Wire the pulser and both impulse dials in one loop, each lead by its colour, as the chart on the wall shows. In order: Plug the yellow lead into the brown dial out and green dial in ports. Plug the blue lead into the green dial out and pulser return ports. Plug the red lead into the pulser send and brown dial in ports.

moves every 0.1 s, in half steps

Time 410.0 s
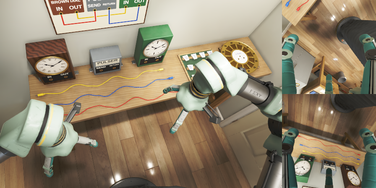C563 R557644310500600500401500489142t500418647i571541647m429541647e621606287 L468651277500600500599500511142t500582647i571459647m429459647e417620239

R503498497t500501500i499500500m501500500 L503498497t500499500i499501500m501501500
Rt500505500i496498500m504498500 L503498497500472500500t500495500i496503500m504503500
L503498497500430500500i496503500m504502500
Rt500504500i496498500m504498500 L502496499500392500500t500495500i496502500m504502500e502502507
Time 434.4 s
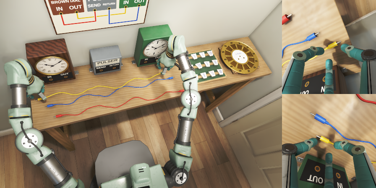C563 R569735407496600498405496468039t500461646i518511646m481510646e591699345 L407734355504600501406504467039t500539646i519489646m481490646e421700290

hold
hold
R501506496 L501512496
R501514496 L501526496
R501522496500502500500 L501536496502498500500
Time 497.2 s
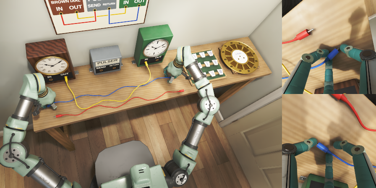C563 R581743399496600499405496469038t500461646i518510647m482511647e614702339 L420743346503600501405503468021t500538647i508496647m493495646e409705279

Lt500504497
Rt500500501 Lt500505498i499500499
Ri497498500m503498500 Lt500502500i499499499
Ri496498501 Lt500499502i498498499m501500500
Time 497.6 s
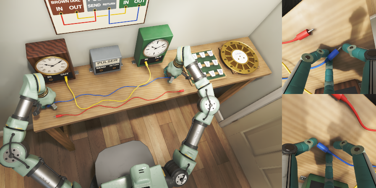C563 R581743399496600499405496469036t500461647i517510647m483510647e614701339 L420744346504600501405504468023t500542645i507496646m492496646e408705279

Rm504498501
Ri496498500m504498500 Lt500496502i499499500m501500500
Rt500499500i496498500m504498500 Lt500495502
Ri496498500m504498500 Lt500494501i500501500
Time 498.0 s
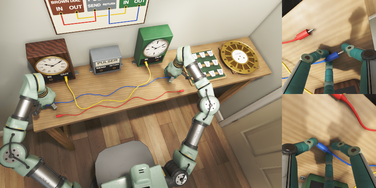C563 R581743399497600499405496469030t500461647i513507647m488508647e614701339 L420743346503600501405503468023t500540648i507495646m492496647e408705278

Rt500499499i496498500m503498500 Lt500493500i500501500
Ri496497499m504498500 Lt500493499
Ri495497499m504497499 Lt500495498
Rt500501500 Lt500499498
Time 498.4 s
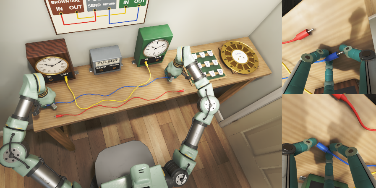C563 R581743399496600499405496469023t500460646i508504647m491505647e614702339 L420743346503600501405503468019t500535646i508496647m493496647e408705279

Rt500503501i497498499m504497499 Lt500503498
Rt500504502i499500500m504497499 Lt500506499
Lt500508500
Rt500504502m504497499 Lt500503501i499500500m501499500
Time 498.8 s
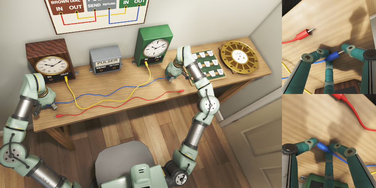C563 R581743399497600499405496469021t500461647i507504647m493505647e614701339 L420744346504600501405504468023t500541645i507496647m493496647e408705279

Ri499500499m504496498 Lt500500502i498500500
R498506500498498502500t500503500m504496497 Lt500496502m502498500
Rt500502498m502497498 Lt500496502i499500500m501500500
R498506500500498498500 L502502498500500502500t500494502
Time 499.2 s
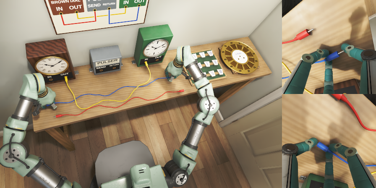C563 R581743400497600499405497469021t500461647i507504647m493504647e614701339 L420743346503600501405503468022t500540647i507496647m493495647e408705279

R498504498502498490500 L504502501496500510500t500494500
R496502497505500481500 L506502501493500519500t500493499
R494500497509500473500t500499500m500500499 L506500501491500529500t500497498
R494498497512500465500m499500499 L506496499490500535500t500501498
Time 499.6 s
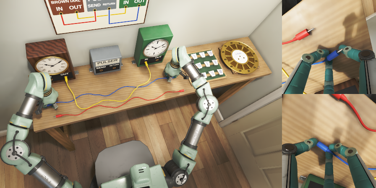C563 R580743400508600502405508469020t500461646i507504646m494504646e612700339 L420743346492600497406492468018t500534647i507496647m493496647e411703280

R495496495513500462500t500498500 L506494499487500540500t500504499i499500499m500501499
R495496495513500460500i500500501m498500500 L506494499487500540500t500504500m500501499
R495496495515500460500m500500501 L508494499487500542500
R495494495515500460500t500501500i501499501 L508494499487500540500
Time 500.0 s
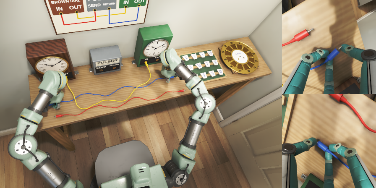C563 R580743399530595510410531470022t500460646i506504647m492504647e607696339 L421743346470595490410468470021t500539646i507496646m493496646e418697284

R495496495515500460500t500501500 L508494499487500542500
R492496497513500460500m502500499 L506496501487500540500m501500500
R492496497513500460500 L506496501489500541500
R493496495513500462500i500500499 L506498499489500539500
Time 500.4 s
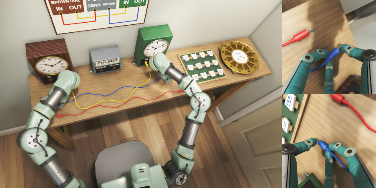C563 R580743399550585517420553474021t500461646i508503647m493504646e600692338 L421742346449584483420446473021t500539646i507496646m492496647e426693289

R495496495512500465500i499501499 L506496499490500535500
R497496495509500473500 L504496499492500525500
Rm500500501 L502496498495500515500
L500498498
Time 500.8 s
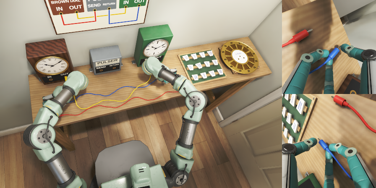C563 R580742399562576521428565476022t500461646i507504647m493504647e594690338 L421742346438576480429435475021t500539646i507496646m493496647e433690292

hold
Rm500500499
hold
hold
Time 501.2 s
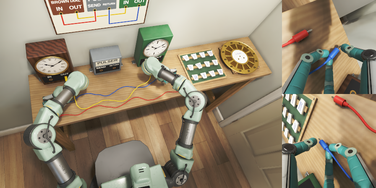C563 R579742399562576521428565476022t500461646i507504647m493504647e594690338 L421742346437575480429434475021t500539646i507496646m493496647e433690292

hold
hold
hold
R500496498499498504500t500504500i502501500m499500500 L502498498497496508500t500496500i502499500m499499500
R500496498499496506500 L504498499493492515500
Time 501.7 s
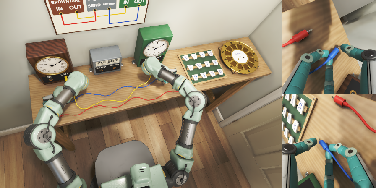C563 R579742399562576521428565476022t500461646i507504646m492505646e594690338 L421742346437575479429434475021t500538646i507496646m492496647e434690292

R502494498498494510500t500504500 L506498501492490523500t500496500i501499500
R502494498496494510500t500504500 L506496501492490525500t500496500
Rt500504500 Lt500496500
R500494498t500504500 L502496498496496510500t500496500
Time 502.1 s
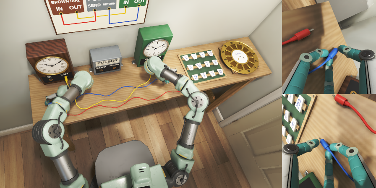C563 R580742399557579521426561473020t500467646i509505647m491505647e597690338 L422741347429565473439424475019t500533646i509495646m492495647e441690297

Rt500504500 Lt500496500
R498494498t500504500 L500496498t500496500
R499494496t500504500 Lt500496500
R501494496t500504500 L500494498t500496500
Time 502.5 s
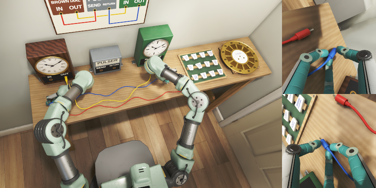C563 R580741399557579521425561473016t500472646i509505647m491505647e597690338 L422741347429564471441423475016t500528646i508495646m491495647e442690297

R501494496t500504500 Lt500496500
R500494498t500504500 L499494496t500496500
Rt500504500 Lt500496500
R498494498t500504500 L502494498500502500500t500496500
